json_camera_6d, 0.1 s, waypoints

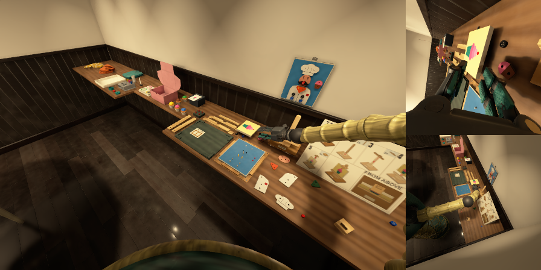R 399 -17 1021, -56 -10 82, 32 89 33, 38. Base. Camera 747, 0 -76 -65
{"arm": {"position": [0.399, -0.017, 1.021], "rotation": [0.762, -0.443, 0.472, 0.316, 0.891, 0.326], "gripper": 0.038}, "base": [0.000, 0.000, 0.000]}

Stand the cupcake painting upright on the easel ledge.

{"arm": {"position": [0.394, -0.013, 1.027], "rotation": [0.757, -0.430, 0.492, 0.272, 0.892, 0.361], "gripper": 0.038}, "base": [0.000, 0.000, 0.001]}
